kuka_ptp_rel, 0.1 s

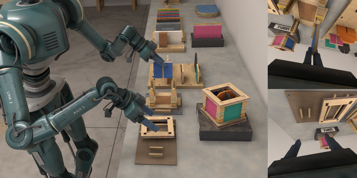R joints 30 38 -29 109 41 -71 14, 553 -197 131, 63 28 -73, -40 92 0, 82. L joints 28 21 -31 120 2 -98 44, 519 178 162, 72 12 -69, -17 98 0, 7. Torso joints 485. Base. Camera 759 -1009 758, -27 82 -51, 96 27 -6

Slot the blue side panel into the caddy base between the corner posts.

L: PTP_REL {A1 -0.23, A2 0.08, A3 -0.02, A4 -0.12, A5 -0.09, A6 0.35, A7 0.06}
L: GRIP(0.3)
